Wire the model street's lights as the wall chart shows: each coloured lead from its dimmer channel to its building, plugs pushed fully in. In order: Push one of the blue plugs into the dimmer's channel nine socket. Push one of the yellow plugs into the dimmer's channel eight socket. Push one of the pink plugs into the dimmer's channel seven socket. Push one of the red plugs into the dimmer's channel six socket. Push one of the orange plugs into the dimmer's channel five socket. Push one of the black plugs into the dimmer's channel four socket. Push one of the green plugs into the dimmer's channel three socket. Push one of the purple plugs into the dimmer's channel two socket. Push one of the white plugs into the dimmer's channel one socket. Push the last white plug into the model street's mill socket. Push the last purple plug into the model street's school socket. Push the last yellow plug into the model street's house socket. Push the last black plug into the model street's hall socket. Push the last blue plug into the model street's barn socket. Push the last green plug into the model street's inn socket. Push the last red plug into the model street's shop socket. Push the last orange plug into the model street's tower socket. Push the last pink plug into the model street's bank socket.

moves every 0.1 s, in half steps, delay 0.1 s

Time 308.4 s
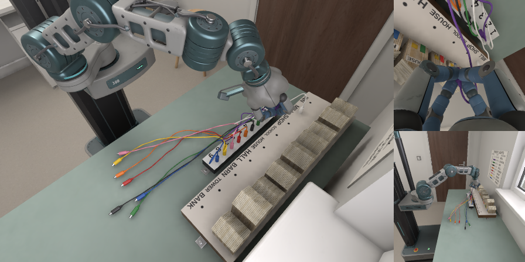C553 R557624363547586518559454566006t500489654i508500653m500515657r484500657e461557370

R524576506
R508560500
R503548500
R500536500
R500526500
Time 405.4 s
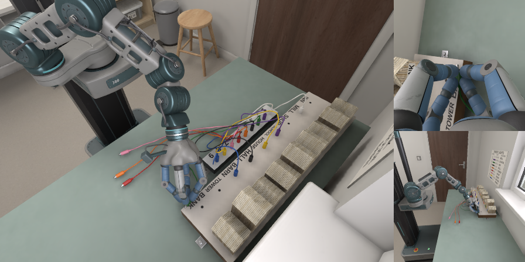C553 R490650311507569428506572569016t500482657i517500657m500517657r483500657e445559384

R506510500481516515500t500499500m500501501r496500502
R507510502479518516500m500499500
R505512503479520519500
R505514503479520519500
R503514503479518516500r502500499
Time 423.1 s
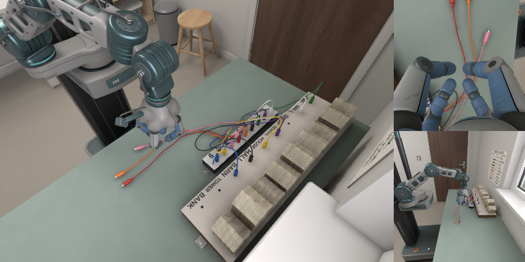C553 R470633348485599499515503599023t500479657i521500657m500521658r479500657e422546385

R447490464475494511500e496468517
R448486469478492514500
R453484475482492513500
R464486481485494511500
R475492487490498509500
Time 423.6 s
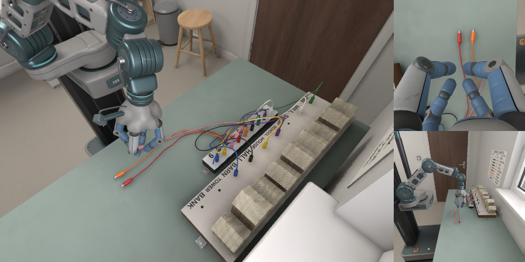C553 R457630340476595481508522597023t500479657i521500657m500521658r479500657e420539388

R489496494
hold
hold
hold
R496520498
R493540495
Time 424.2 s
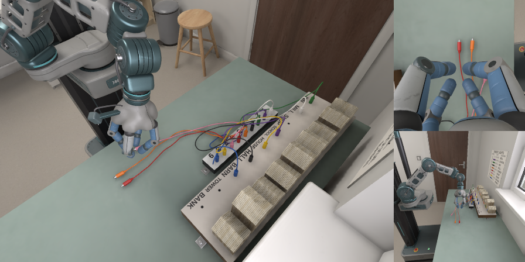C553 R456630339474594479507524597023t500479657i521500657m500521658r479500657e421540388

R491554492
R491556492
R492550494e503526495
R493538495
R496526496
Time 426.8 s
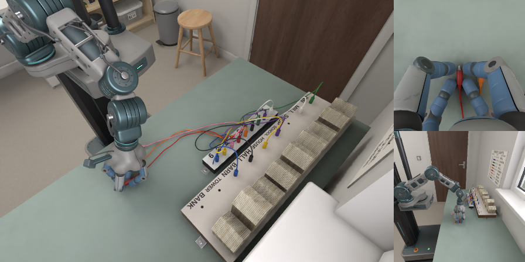C553 R443659328474594479507524597021t500480657i520500657m500520658r480500657e421553380

Rt500505500i496500500m500495500r505500500
Rt500505500i496500500m500494500r505500500
Rt500505500i496500501m500500499r500500499
Rt500505500i496500500r499500499
Rt500505500i495500500
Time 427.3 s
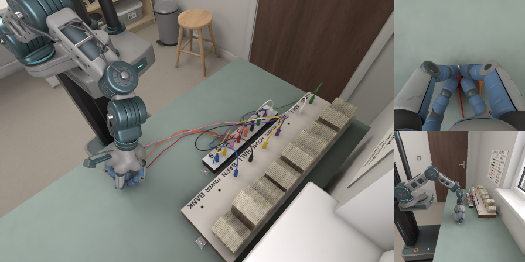C553 R443659328474594479507524597010t500488658i514500658m500517658r482500658e421553380

Rt500505500i494500500
Rt500505500i494500500
Rt500502499i493500499
Rt500507496i490500494m500492497r508500497
hold
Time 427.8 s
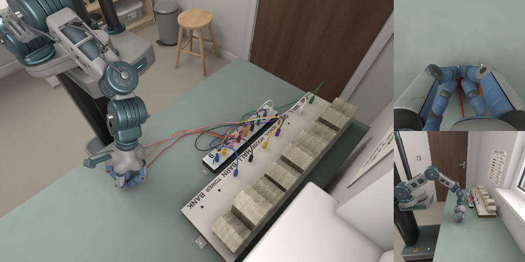C553 R443659328474594479507524597006t500491658i511500659m500516657r483500657e421553380

Rt500508496i490500494m500493497r507500497
Ri489500494r505500497
Rt500508496i488500494m500494497r507500497
Rt500509495i487500493m500492496r508500496
Rt500510495i486500492m500491496r509500496
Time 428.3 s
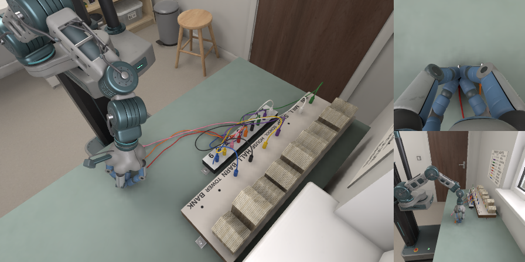C553 R443659328474594479507524597003t500492658i511500658m500514656r486500656e421553380

Ri484500492m500490495r510500495
Rt500511494i483500491m500489494r511500494
Rt500512493i482500490m500488493r512500493
R500498500i481500489m500487493r514500493
R500492500t500513492i480500488m500485492r515500492
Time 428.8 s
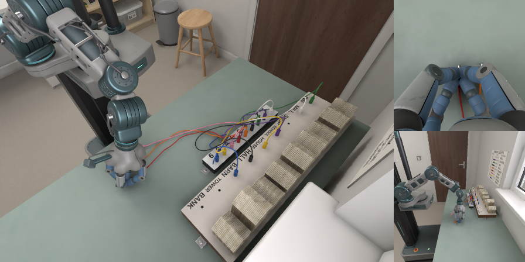C553 R443659328474594479507524597002t500492658i511500658m500514656r486500656e421553380

R500486500t500514492i479500487m500484491r516500491
R500480500i478500486m500483490r517500490
R500474500t500515491i477500485m500482489r518500489
R500470500t500516491i476500485m500481489r519500489
R500474500t500516490i475500484m500480488r520500488
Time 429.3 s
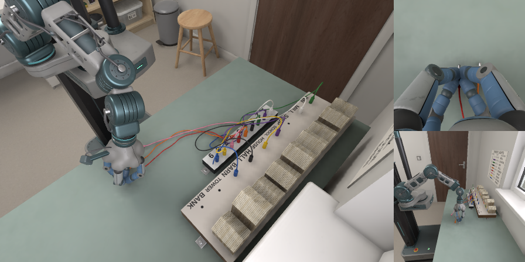C553 R443653328474594479507524597002t500493657i510500658m500513656r486500656e419549381

Ri474500483m500479487r521500487
hold
Rt500516490
hold
R500490500497498500500
R500472500495498497500
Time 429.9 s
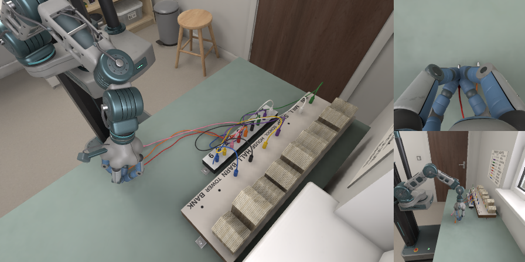C553 R443652328474594479507524597001t500493657i510500658m500513656r486500656e419548382

R515462505490496495500
R542462508485494492500
R572470511482492489500
R590480514481492488500
R601486514481492488500
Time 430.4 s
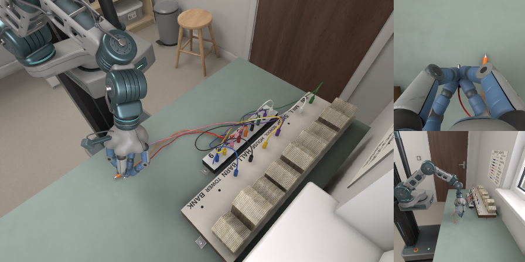C553 R454643330482592466504535593001t500493657i510500658m500513656r486500656e421543388

R605488516481492488500
R605488516481492488500
R605488516480492486500
R596490505478490485500t500517489i473500482m500478486r522500486
R580490490477490483500t500516490i475500483m500480487r521500487e529526514
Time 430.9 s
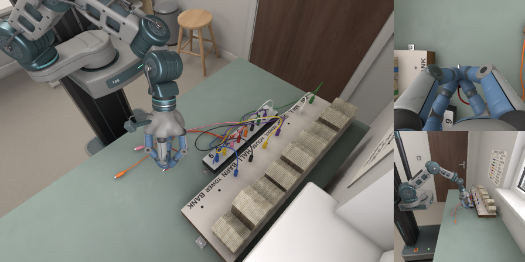C553 R483639333496586449503551586001t500493657i510500658m500513656r486500656e433547392

R542494463478490482500t500518489i472500481m500476485r524500485e506514500
R493502432478490482500t500520486i469500477m500474482r527500482e478496485
R466514420483492483500t500522485i466500475m500471480r529500480
R473524433488494489500
R493530456493496495500
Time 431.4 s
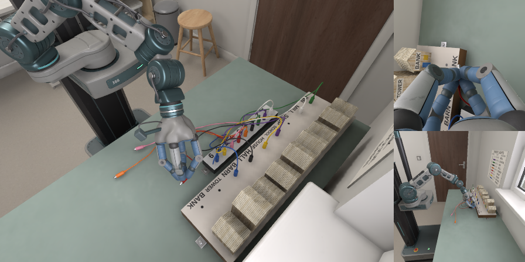C553 R487640319512575435505565575001t500494657i510500658m500513656r486500656e432550389

R506532473497498497500
R509530484t500520487i469500478m500474482r526500482
R511526488t500518489i472500481m500477485r524500485
R509522489t500516490i475500483m500480487r521500487
R506516492499502501500
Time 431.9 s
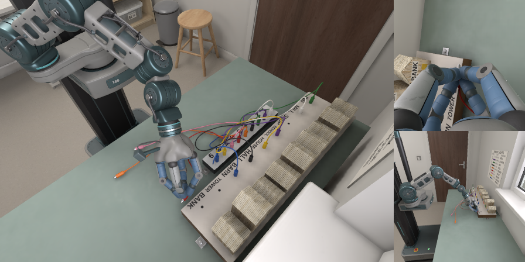C553 R489648313515573433505567574001t500493657i510500658m500513656r486500656e435555384

R505510493497502503500t500511494i482500490m500487493r513500493
R503506497497502503500m500488493
R503504500497502503500t500509495i485500491m500489494r511500494
R501502499496504501500t500501498i494500495m500496498r505500498
R501502499496504501500t500491499i504500498m500503500r498500500
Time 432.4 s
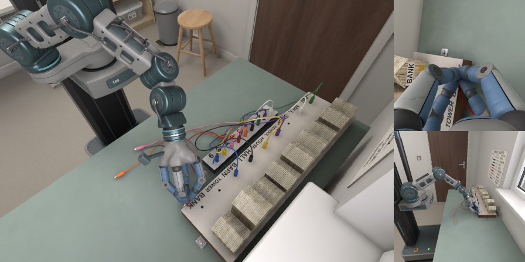C553 R490650312512572431505569572002t500493657i511500658m500513656r486500656e439558384

R501504499496504504500t500488500i508500499m500506501r495500501
R503506497491508508500t500491501m500506502r494500502
R504508499485512511500m500506502r494500502
R506508500482516513500m500502501
R505510503479518516500r497500501e560558516
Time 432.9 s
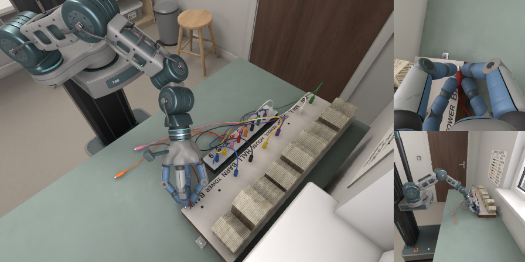C553 R491650311502566425506575566019t500481658i519500657m500520657r481500657e447564386

R505512503478518517500
R505512503478518517500
R505512503481518517500r501500500
R507508502479518516500r502500500
R503508503484514512500
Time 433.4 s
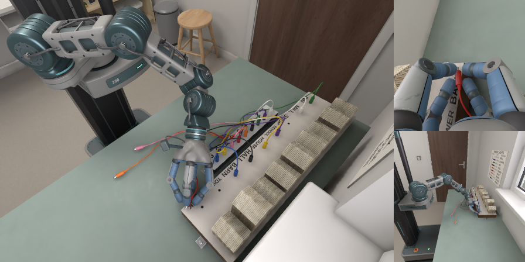C553 R492652311481549415505587549020t500481658i519500657m500520658r479500658e465580389

R501506501493508507500m500499500r502500500
Rt500503499i497500499m500496498r505500498
Rt500510496i487500494m500485493r515500493
Rt500517491i476500486m500474485r526500485
Rt500518489i473500483m500470481r530500481
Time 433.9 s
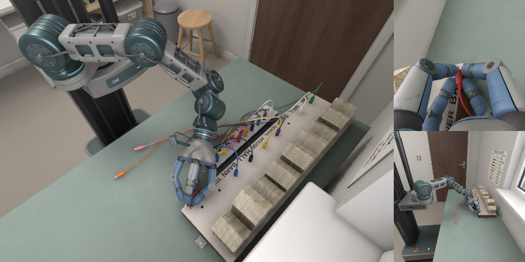C553 R492652312475543414504590544010t500488655i512500654m500516656r483500656e469583389

R499500499t500515490i478500485m500469480r530500480
R497500500
R499498501
R499496501
R497494503
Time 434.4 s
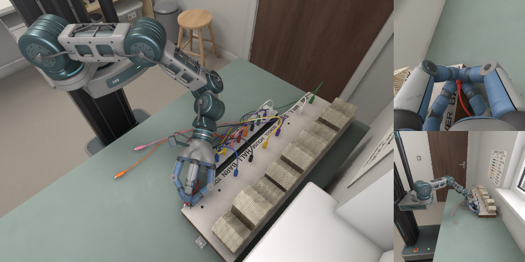C553 R492652312474544414503590544006t500490654i509500652m500515656r484500656e468583389

R496494504
R496490504501498499500
R494484505503496497500
R490480509506494495500
R487476512509494495500e453462507
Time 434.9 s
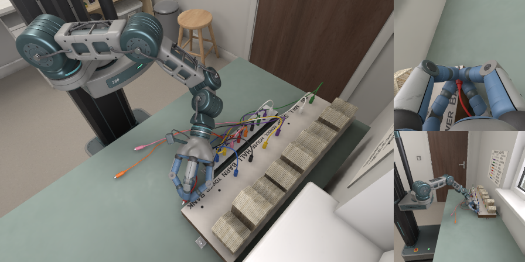C553 R491649313477545414503589546006t500490654i509500652m500515656r484500656e464577390

R485474511509492495500e450460507
R487476506510492493500
R491484505507494493500
R496494504
hold
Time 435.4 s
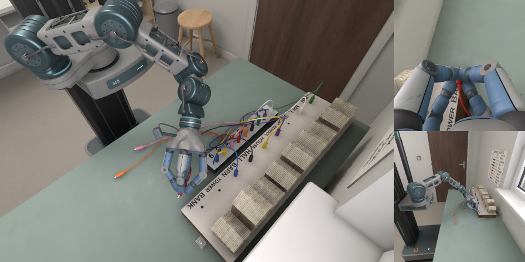C553 R488644315485552416505585552006t500490654i509500652m500515656r484500656e454569392

hold
hold
R494486505506504500500
R491472511511508498500
R501456510517512492500
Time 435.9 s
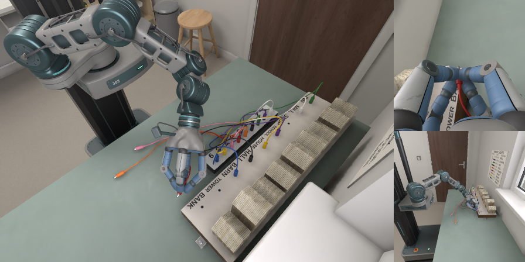C553 R487642316484555418506584555006t500490654i509500652m500515656r484500656e453565392

R515444505522514491500
R528432502526516490500
R535426501529518487500
R545436511529520485500
R554454524528520483500e532486485
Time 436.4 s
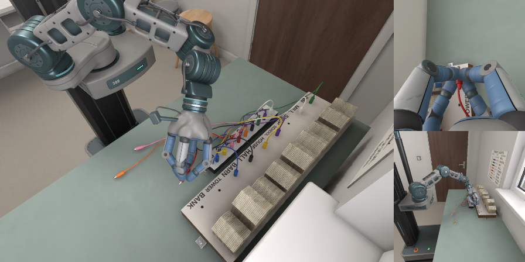C553 R493626318480573435523568570006t500490654i509500652m500515656r485500656e454553386

R563474538527520482500
R565490546525520480500
R567496550524520479500
R568494552523520477500
R565494552521518476500e520518501
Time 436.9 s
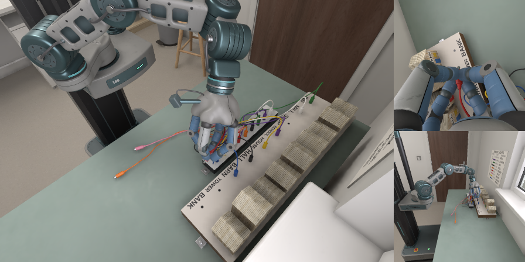C553 R510621331485590458547544576006t500490654i509500652m500515656r485500656e464553385

R567496550521518473500e516528499
R565496552520520471500
R565496552519520473500
R565496552517518471500
R566498553516518470500
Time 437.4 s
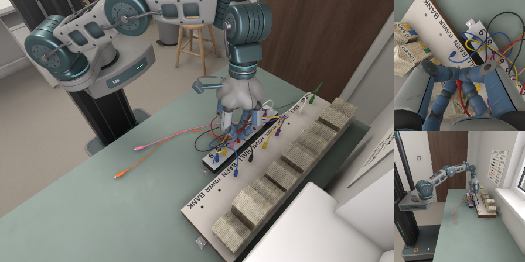C553 R529620345502597476568516571006t500490654i509500652m500515656r485500656e468562386

R565498552513518470500
R565498552513518470500
R561498550512518471500
R558498544509518471500
R558498547506516471500e461532505
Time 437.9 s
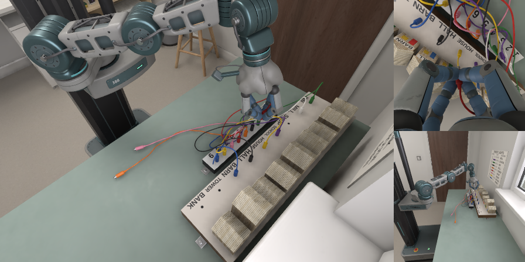C553 R547619360525596485580488559006t500490654i509500652m500515656r485500656e470577389

R558498550506518468500e457518506
R565500557506518465500e474518516
R573508558506518465500e489514521
R574530547504512472500
R568560528501506483500
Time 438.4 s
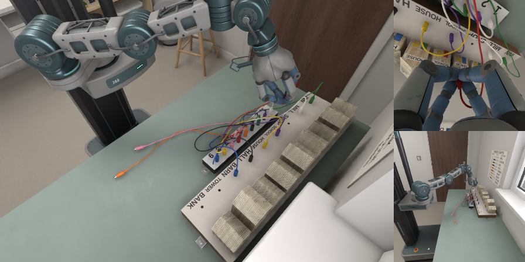C553 R565620373547586483582463544006t500490654i509500652m500515656r485500656e466580394

R553580511500504492500
R528582504
R507568499
R501554499
R501540499
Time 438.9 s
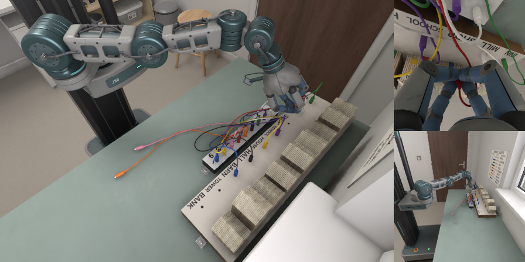C553 R574638376551584482581459541006t500490654i509500652m500515656r485500656e470589394

R500528500
R499518499
R499516499
hold
R500502500
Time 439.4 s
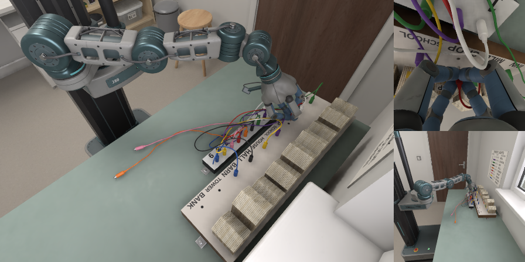C553 R574645376551584482581459542006t500490654i509500652m500515656r485500656e469592394

hold
R500500500
hold
R500506500
R500514500501498501500
R500518500e503494497
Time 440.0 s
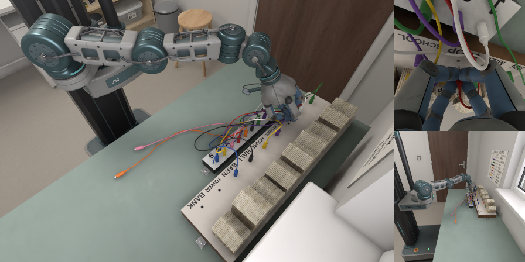C553 R574646376551584483581459542006t500490654i509500652m500515656r485500656e470592393

R500516500e504488499
R500512500e503488500
R500512500e500492500
R500518500e503494500
R500520500e504500499
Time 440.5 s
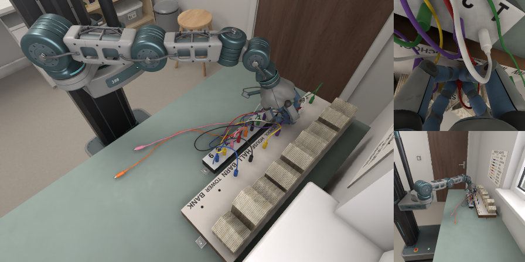C553 R575649376551584483581459542006t500490654i509500652m500515656r484500656e470589393

R500524500e503502500
R500528500
R500528500
hold
R500516500
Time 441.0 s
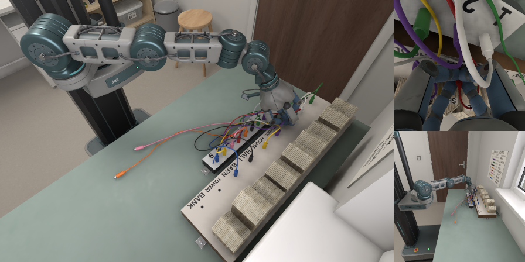C553 R574651376552584483581458542006t500490653i509500652m500515656r484500656e470589393

R501512499500500503500
R501506499
R500500500
R500498500
hold
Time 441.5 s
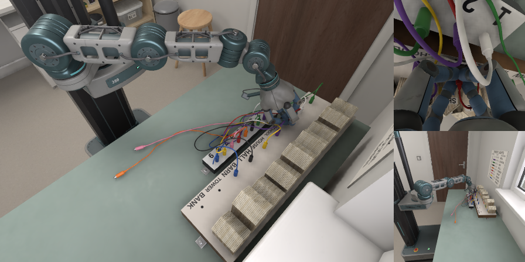C553 R574651376551585483581460542006t500490653i509500652m500515656r484500656e470588393

hold
Rt500514492m500471481r529500481
Rt500507496i488500493m500480488r520500488
Rt500495501i503500501m500497497r504500497
Rt500488503i514500504m500507501r493500501
Rt500487504i515500505m500509502r492500502
R500500500t500488504i515500505m500509502r492500502
R499504499t500490503i511500503m500505501r496500501
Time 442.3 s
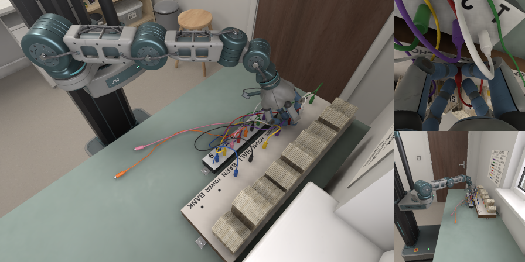C553 R575650376551584483581459542023t500480656i521500656m500523657r477500657e470588393

Rt500491503i509500503r499500500
Rt500492503i508500503r501500500
Rt500492503
R497508500
R497506500
R497502500t500493503
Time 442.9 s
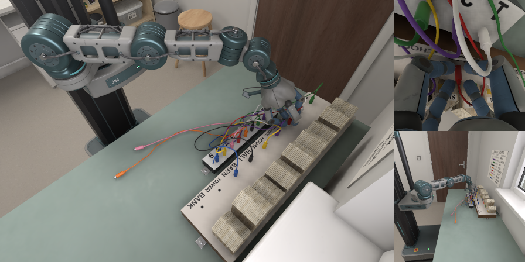C553 R575649376551584483581459542029t500476657i525500658m500524657r476500658e470588393

R497494500
R497486500m500501501
R491474502i499500500
R484464506t500503499i495500499
R474452510t500505498i495500498m500499500
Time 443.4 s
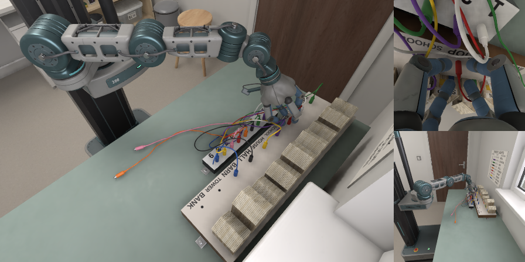C553 R573643377551584483581459542035t500471660i528500659m500525658r477500658e468585393

R470450511t500505498
R480468507i498500499
hold
hold
hold
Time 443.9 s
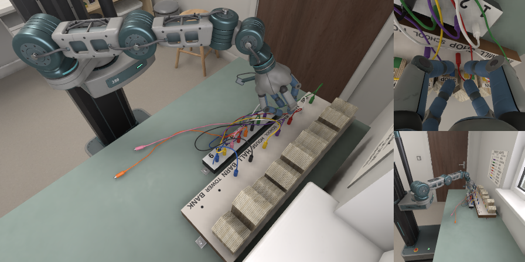C553 R569637378551584483581459542029t500476658i524500657m500524658r477500658e464581395

hold
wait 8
Rt500502500i499500500m500498500r502500500
R497480503500498503500t500503499i496500499m500495498r504500498
R492448509504492507500t500508497i489500495m500488495r512500495
R487420512505486512500t500503499i496500498m500495498r505500498e509310484
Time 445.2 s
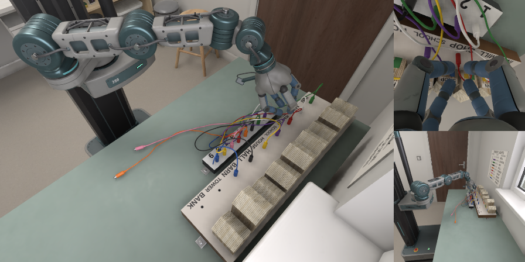C553 R568634379550585484581461543023t500478657i521500657m500521657r479500657e464578394

R481406514503482516500t500505498i492500497m500492497r508500497e533188492
R450414526506478519500t500497502i504500503m500506503r494500503e507236496
R403426541506474524500i505500503m500506503r494500503e461304505
R364436549506474524500
R368476538504478523500
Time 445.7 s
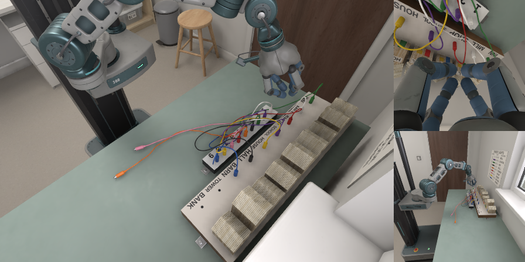C553 R558615384541591494578469555021t500480657i519500657m500519657r481500657e460532393

R392504524503480521500
R399506526502480520500
R394502528502482520500
R394504528502482520500
R395506524499482520500
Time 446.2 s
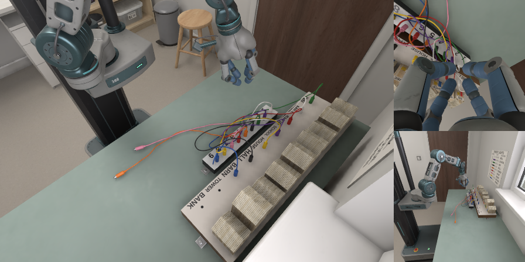C553 R528615392526597501571480568022t500479658i521500657m500520657r479500657e443524393

R395504524499482520500
R396508507499482520500
R401516479499480520500
R409522455499480520500
R417524440496482520500
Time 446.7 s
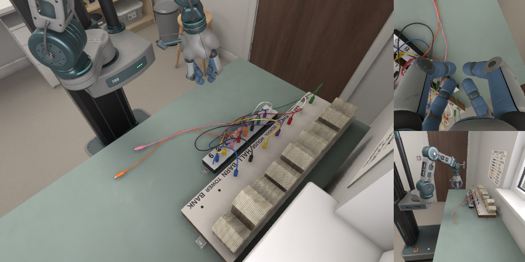C553 R501617392510599503560491579022t500479658i521500657m500520658r479500657e429520393

R425526431495482518500
R425526428496482517500
R425526428496482517500
R423526429493482517500e484508488
R425526431493482517500e487508488
